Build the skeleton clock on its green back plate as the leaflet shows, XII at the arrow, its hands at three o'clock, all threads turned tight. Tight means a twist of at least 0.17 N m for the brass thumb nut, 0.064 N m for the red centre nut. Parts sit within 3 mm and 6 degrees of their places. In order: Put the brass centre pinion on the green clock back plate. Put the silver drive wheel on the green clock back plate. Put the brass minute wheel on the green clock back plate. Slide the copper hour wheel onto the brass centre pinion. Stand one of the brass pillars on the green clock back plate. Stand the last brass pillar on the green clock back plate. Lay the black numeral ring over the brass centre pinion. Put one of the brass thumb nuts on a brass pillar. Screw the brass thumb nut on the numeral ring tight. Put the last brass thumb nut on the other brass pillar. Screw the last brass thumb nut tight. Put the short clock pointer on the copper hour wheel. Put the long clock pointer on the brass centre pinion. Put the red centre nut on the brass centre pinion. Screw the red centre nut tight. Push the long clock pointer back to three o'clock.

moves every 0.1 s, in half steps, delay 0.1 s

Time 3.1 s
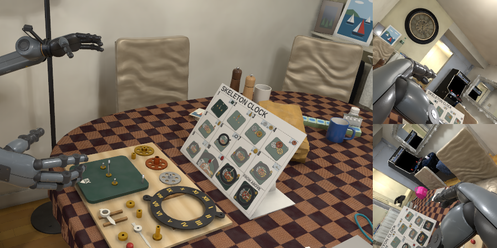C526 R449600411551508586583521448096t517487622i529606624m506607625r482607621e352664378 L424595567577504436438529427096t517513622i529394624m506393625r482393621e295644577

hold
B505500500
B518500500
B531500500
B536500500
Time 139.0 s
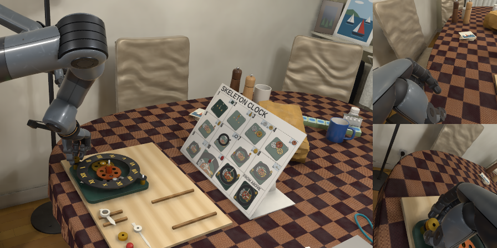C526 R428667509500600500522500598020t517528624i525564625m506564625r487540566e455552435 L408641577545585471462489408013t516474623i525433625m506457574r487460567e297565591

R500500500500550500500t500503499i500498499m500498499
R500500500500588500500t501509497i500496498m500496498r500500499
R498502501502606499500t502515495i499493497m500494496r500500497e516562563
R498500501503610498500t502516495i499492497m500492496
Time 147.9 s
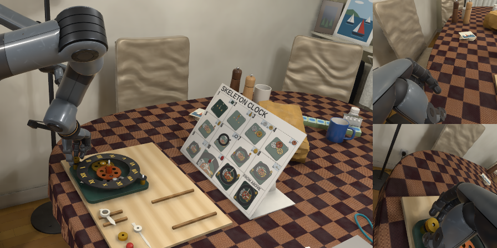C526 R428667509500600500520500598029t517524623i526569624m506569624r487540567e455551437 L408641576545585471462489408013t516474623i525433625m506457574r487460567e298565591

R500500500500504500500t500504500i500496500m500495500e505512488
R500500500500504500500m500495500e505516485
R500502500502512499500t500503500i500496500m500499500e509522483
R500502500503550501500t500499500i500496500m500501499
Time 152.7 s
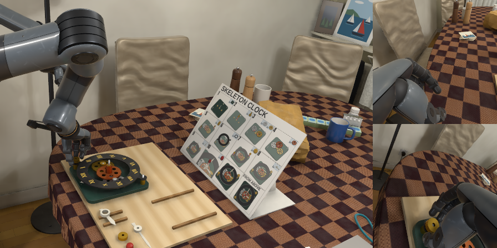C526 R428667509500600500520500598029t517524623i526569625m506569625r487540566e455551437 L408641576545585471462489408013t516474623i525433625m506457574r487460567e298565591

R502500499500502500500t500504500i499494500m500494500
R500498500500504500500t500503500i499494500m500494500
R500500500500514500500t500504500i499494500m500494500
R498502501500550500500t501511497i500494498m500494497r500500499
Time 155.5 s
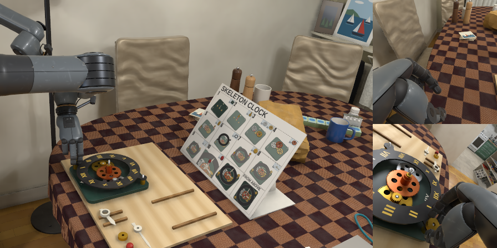C526 R428667510500600500545500411020t516529623i525565625m506566625r487542557e455580467 L408641577545585471462489408013t516474623i525433625m506457574r487460567e298565591

R500500500498388501500t500493501i501507500m500507500r500499505
R500500500498388501500t501495501i500505500m500505500r500498506
R499498498497390499500i500502500m500501500r500499506
R499498498497392499500t501500500i500499500r500500505
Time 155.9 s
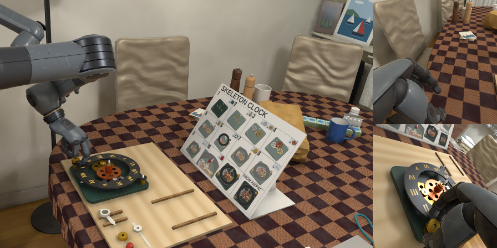C526 R428668510500600500597500474032t516523623i526571625m506572625r487540562e454570467 L408641577545584471462489408013t516474623i525433625m506457574r487460567e298565591

R498498497497392499500i500499500e502438457
R498500497498390501500r500500502
R499500498498390501500
R501498497498392501500
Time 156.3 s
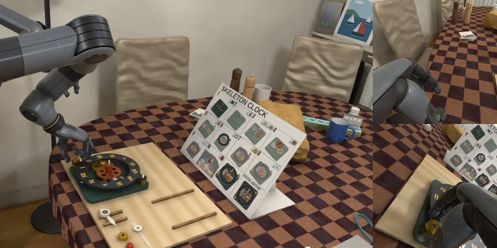C526 R428668509500600500584500554031t517523623i526570625m506571625r487540566e454557458 L408641577545584471462489408013t516474623i525433625m506457574r487460567e298565591

R500498496498392501500e498462418
R500500496498400501500e501484416
R502500496500436500500e503498445
hold
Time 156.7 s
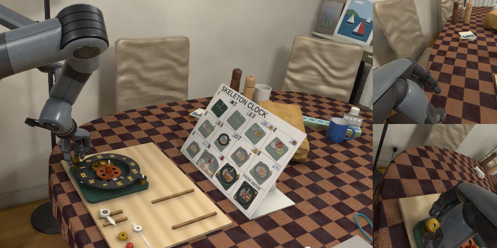C526 R427668509501600500524500597031t517523623i526570625m506571625r487540566e454550441 L408641576545584471462489408013t516474623i525433625m506457574r487460567e298565591

hold
hold
hold
hold
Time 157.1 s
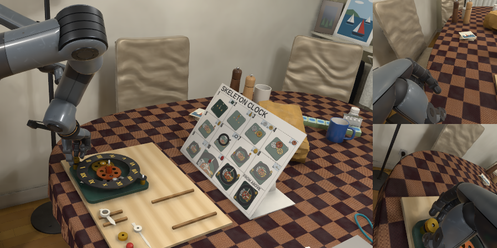C526 R428667509501600500520500598031t517523623i526570625m506571625r487540566e454549439 L408641577545584471462489408013t516474623i525433625m506457574r487460567e298565591

R500500500t500504500i500495500m500495500e501506495
Re502510492
R500502500498502501500t500504500i500495500m500495500e505510488
R500500500t500504500i499495500m500494500e505512488
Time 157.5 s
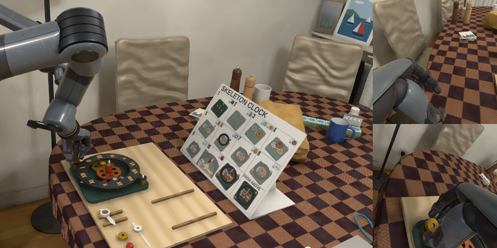C526 R428668509500600500521500598024t517526623i525566625m506566625r487540566e455550438 L408641577545585471462489408013t516474623i525433625m506457574r487460567e298565591

R500500500500504500500i500495500m500495500
R500500500502514499500t500503500i499494500m500494500e509522483
R497502499503550501500t500506498i500496498m500497498
R497502499501588502500t502519494i499491497m500491496r500500498e518558527
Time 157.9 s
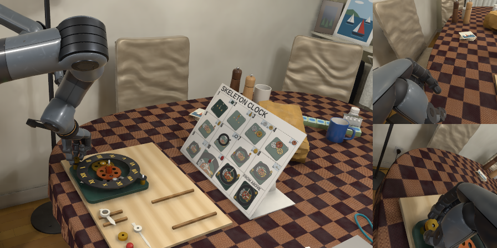C526 R428667509500600500530500595019t517527624i525562625m506562626r487540566e456554435 L408641577545584471462489408013t516474623i525433625m506457574r487460567e298565591

R497502499503606501500t504531488i499486494m500486492r500500497e513554569
R498500501502610499500t504531487i499484494m500483492
R498500501502612499500t504531487i499483493m500482491r500500497
R498500501502610499500r500500497
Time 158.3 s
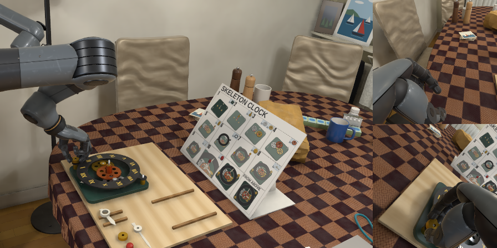C526 R428668509499600500589501546015t517531623i525562624m506563625r487540564e459566446 L408641577545585471462489408013t516474623i525433625m506457574r487460567e298565591

R500500500502610499500
R498500501502610499500r500500497e488556558
R497500499502610499500e482528557
R499500498502608499500e484504551
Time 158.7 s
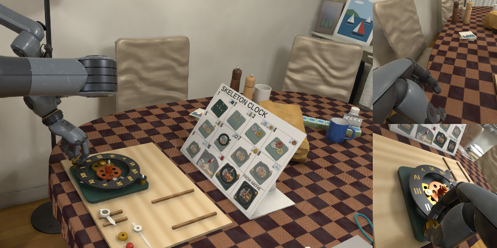C526 R428668509500600501594500466014t517531623i525561624m506563625r487540560e457579459 L408641577545585471462489408013t516474623i525433625m506457574r487460567e298565591

R500498500502608499500r500501498e486500536
R500498500502610499500e492502521
R500498500503608501500
R500498500503602501500r500501499
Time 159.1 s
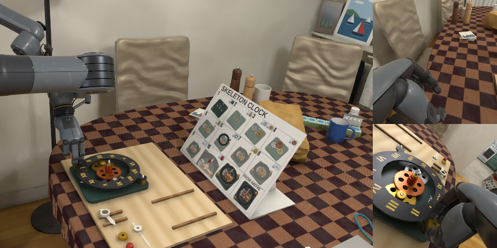C526 R428668509501600500539500408014t517531623i525561624m506563625r487541558e454580467 L408641577545585471462489408013t516474623i525433625m506457574r487460567e298565591

R498498501503564501500
hold
R498498501500502500500
hold
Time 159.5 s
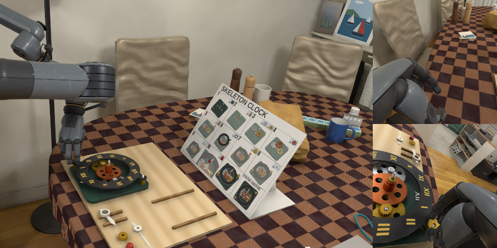C526 R429668509500600500501500400014t517531623i525561624m506563624r487542557e456584464 L408641576545585471461489408013t516474623i525433625m506457574r487460567e298565591

Rt503524491i499488496m500486494r500501499
R498498501500496500500t501508498i500496499m500495498r500500499
R498498501500486500500t500499500i500501500m500501500r500499500
R497498502500450500500t500499500i500501500m500501500r500499501
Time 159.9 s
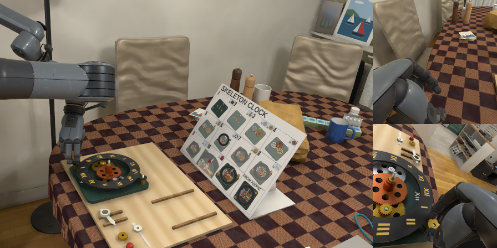C526 R429668509500600499503499400016t517530623i525562625m506563625r486543556e456584464 L408641576545585471462489408013t516474623i525433625m506457574r487460567e298565591

R497498502500410500500t500498500i500501500m500501500
R498500501498392501500t499498500i500501500m500502500
R500500500497388499500t500495500i500503500m500506500r500500501e492448514
R500498500497388499500t500495500i500505499m500507499r500499505
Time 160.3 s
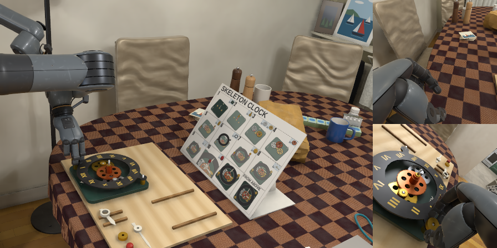C526 R428668509499600500562500422022t517528623i525566625m506566625r487542557e454579467 L408641577545584471462489408013t516474623i525433625m506457574r487460567e298565591

R500498500497390499500r500498506
R497498499498390501500m500501500r500499506
R499500498498390501500r500500505 L502500499502500499500
R499498498497390499500
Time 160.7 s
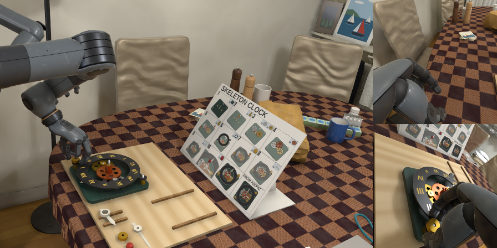C526 R427668509499600500600501494031t517524623i526571624m506571624r487540564e454567466 L408641577545584471462489408013t516474623i525433625m506457574r487460567e297565591

R499498498499390498500 L499500498
R499498498498390501500
R501500497498390501500e496440430
R501500495498392501500e499460419
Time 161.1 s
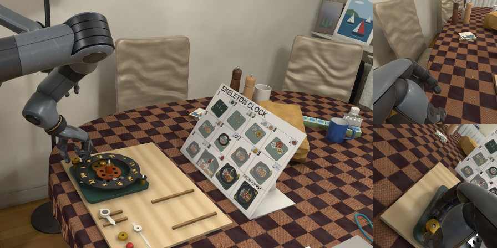C526 R427668509500600499572500570031t517523623i526571624m506571625r487540566e455555453 L408641576545584471461490408013t516474623i525433625m506457574r487460567e297565591

R501500495498398501500e504484412
R503498498500438500500e502498441
R504498500501478502500
hold
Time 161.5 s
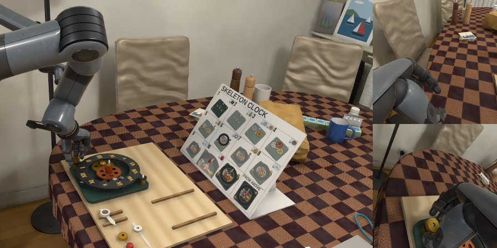C526 R428668508501600500521500598031t517523623i526571624m506571625r487540566e454550439 L408641576545585472461490408013t516474623i525433625m506457574r487460567e298565591

hold
hold
hold
Rt500504501i500497501m500495500e502506496
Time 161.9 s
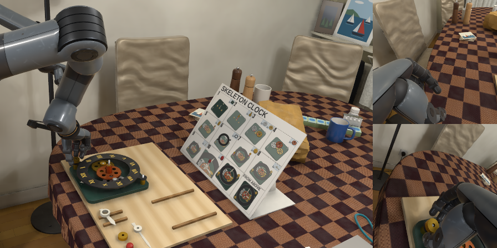C526 R428667509500600500520500598031t517523623i526571624m506571625r487540566e454550438 L408641576545584472461490408013t516474623i525433625m506457574r487460567e298565591

hold
Rt500504500i500496500m500495500e505512488
Rt500505500i499494500m500495500 L500500500
R500500500500502500500t500505500i499494500m500495500e505512488
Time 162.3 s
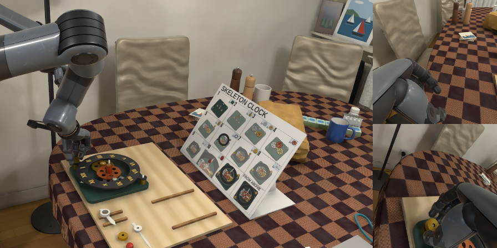C526 R428667509500600500521500598023t517527624i525567625m506565625r487540566e455551437 L408641577545584472462490408013t516474623i525433625m506457574r487460567e298565591

R500502500500502500500i499495500m500497500e505514488
R500502500500504500500t500502499i500498499e505514488
R500502500500514500500t501514496i499493498m500493497r500500499e506520490
R498502501500550500500t503526490i499487495m500487494r500500497
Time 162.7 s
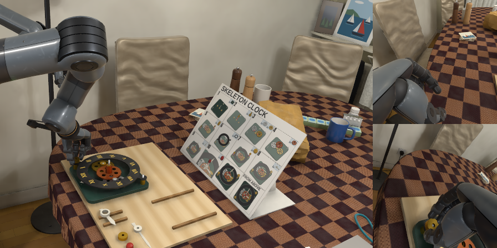C526 R428667509500600500524500597018t517529624i525564625m506563625r487540566e456554434 L408641576545584472462490408013t516474623i525433625m506457574r487460567e298565591

R498502501502588499500t503527490e518552534
R498500501502606499500t504527489i499487495m500488494r500500497e514550571
R499500503502610499500t505529488i499485495m500486493r500500497
R499500503503610498500t506532486i499483494m500484492
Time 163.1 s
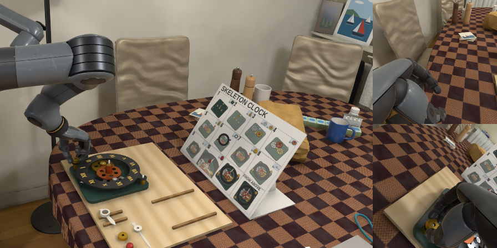C526 R428668509500600500577501564015t516532623i525562624m506562624r487541563e459563441 L408641576545585472462490408013t516474623i525433625m506457574r487460567e298565591

R500500500503610498500r500500497e494562577
R500500500502610499500i499484494
R500500500502612499500r500501497
R500500500502610499500e483532554
